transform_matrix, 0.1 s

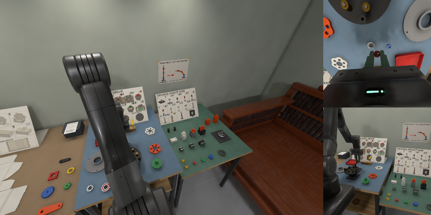R 529 27 92, 0 0 -100, 4 100 0, 18. Base. Camera -85 -29 740, 76 -27 -58, -33 -94 0
matrix: -0.999 0.040 0.001 0.529 0.040 0.999 -0.001 0.027 -0.001 -0.001 -1.000 0.092; gripper: 0.018
base: 0.000 0.000 0.000

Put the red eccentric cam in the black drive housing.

matrix: -0.997 0.083 0.000 0.480 0.083 0.997 -0.001 0.020 0.000 -0.001 -1.000 0.117; gripper: 0.000
